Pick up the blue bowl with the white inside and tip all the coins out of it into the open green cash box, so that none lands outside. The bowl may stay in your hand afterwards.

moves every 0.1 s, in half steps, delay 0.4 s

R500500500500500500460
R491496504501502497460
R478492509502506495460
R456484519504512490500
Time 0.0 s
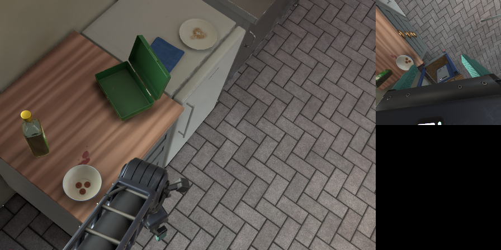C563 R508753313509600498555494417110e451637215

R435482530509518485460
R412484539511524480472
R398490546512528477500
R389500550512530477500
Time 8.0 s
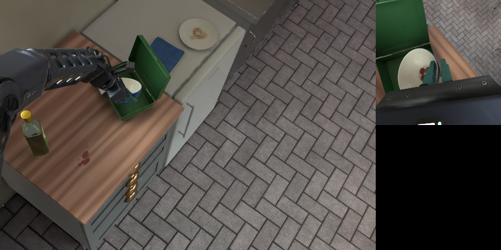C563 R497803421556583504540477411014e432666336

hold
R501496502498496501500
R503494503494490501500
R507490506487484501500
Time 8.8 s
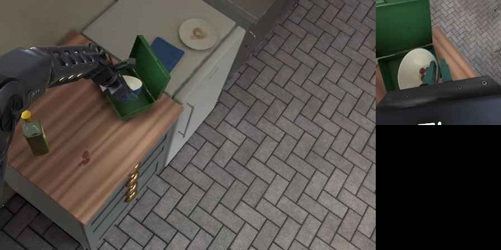C563 R497803423556583504543475413014e434666337

R513488521472468495500
R516490522471468493500
R512492523471468493500
R511494526470468491500
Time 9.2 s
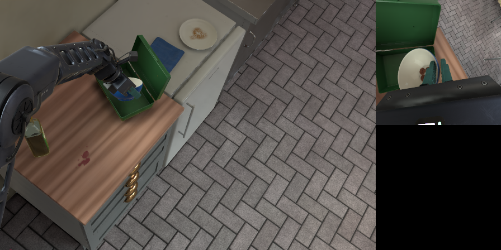C563 R499801425555583500555464425014e438667336

R511496526471470488500
R508498529472470486500
R507498527472470486500
R505500526472470486500
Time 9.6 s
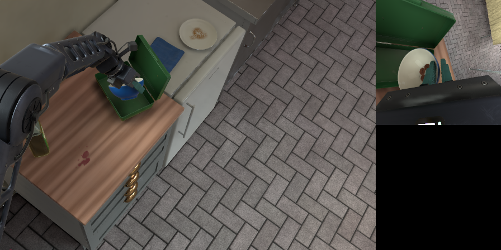C563 R502800428559581496566449445014e440671339

R504498524471470484500
R501500523472470481500
R499498522472470479500
R496496521474470479500
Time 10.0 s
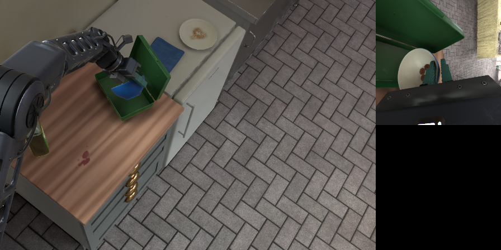C563 R503800433566575494570436468014e440676344

R493496520475472476500
R493496520476472475500
R491494519476472473500
R490492517476474473500
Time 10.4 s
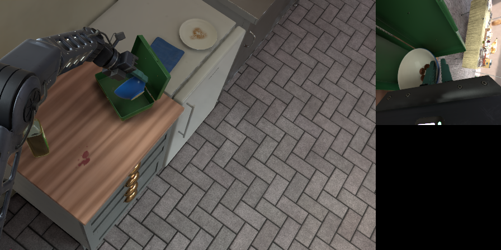C563 R504800438575566495565425493014e436680348

R487490516475476472500
R487488516476478469500
R486490517478480468500
R484492513480484467500
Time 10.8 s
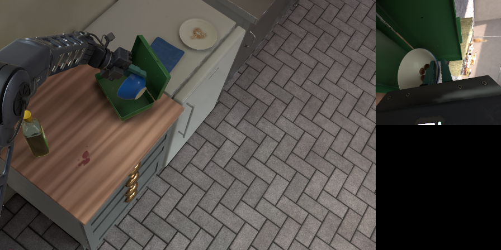C563 R503800441585553500553416515014e430683352

R485496511480488467500
R484496509481490467500
R487498510482492468500
R484498509483492470500
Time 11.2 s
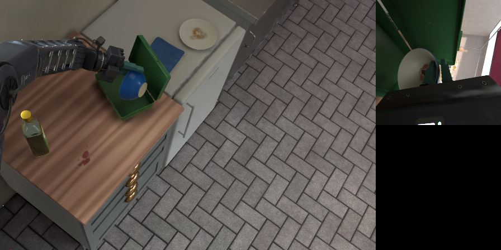C563 R501798444593537506533412534014e423687356

R486496508484492472500
R485496506486490471500
R486496508486490473500
R487498505488492477500
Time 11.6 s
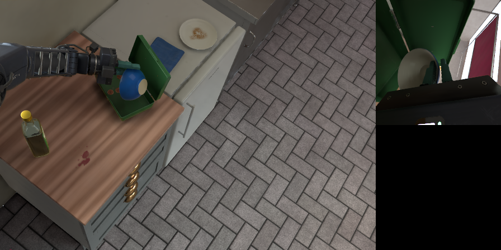C563 R499798446598520510513412546014e415693361

R491496504492496482500
R496496502495498489500
R498498501495498493500
hold
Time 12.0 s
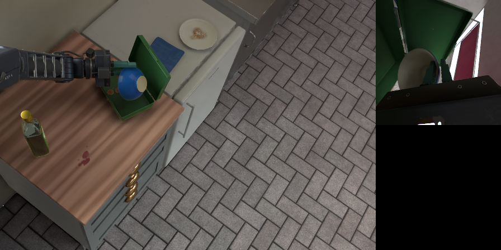C563 R496798448599504514496416554014e409699364

hold
hold
hold
hold
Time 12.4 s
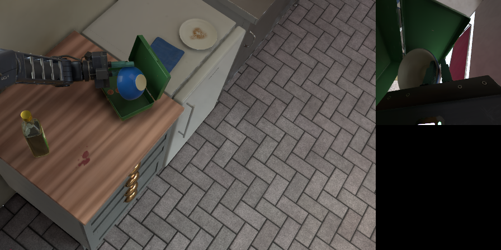C563 R495798448599497516488418556014e406702366

hold
R502496499
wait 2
R503482497501502502500
R505466496503504507500
R509442492507508517500
R513430490511510526500
R516420487516512532500
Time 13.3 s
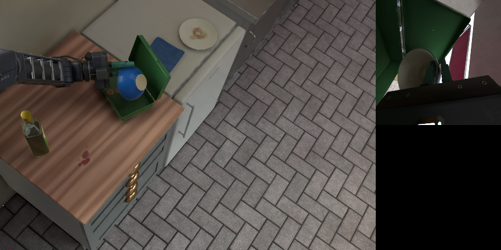C563 R495798448599497517488419557014e406702366

R515420485517512536500
R514430481517512536500
R512440477520512537500
R511454474522514536500
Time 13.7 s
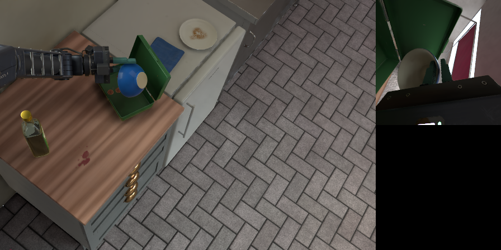C563 R497790447599505513498416553014e409694361

R510462472522514536500
R509474470521514534500
R506482467523514534500
R503492466526514535500
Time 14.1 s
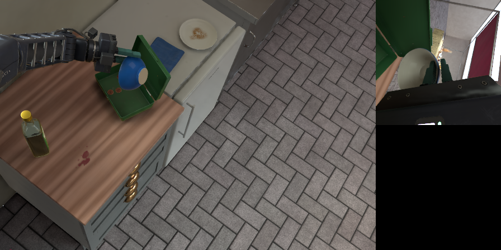C563 R499778444596527507521412542014e416678350

R502498464526512535500
R501500467524512531500
R499502468520510526500
R498504475515508520500
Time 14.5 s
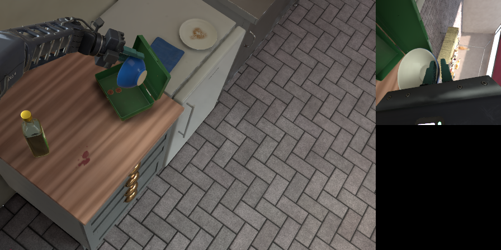C563 R501773439588547505544414527014e423669341

R498502481511506515500
R498502490
hold
hold
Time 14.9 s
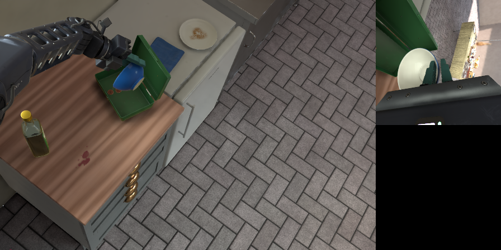C563 R501774433578562507561422509014e428662333

hold
R500496500501500502500
hold
hold
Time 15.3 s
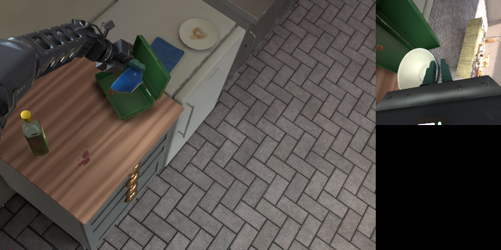C563 R501775431574567508567426504014e430659330

hold
hold
hold
hold
hold
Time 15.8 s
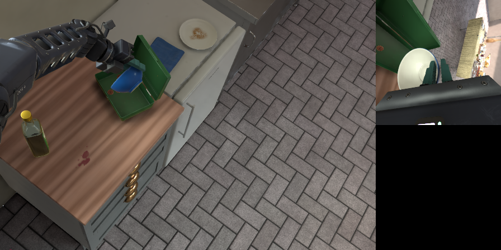C563 R501774431573567509567426503014e430659329

hold
hold
hold
hold
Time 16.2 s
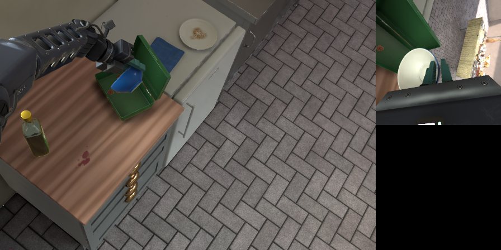C563 R501774431574567509567426503014e430659329

hold
hold
hold
hold
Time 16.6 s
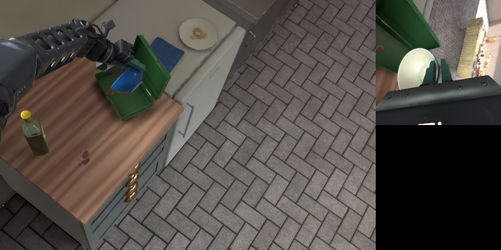C563 R501774431574567509567426504014e430659329

done
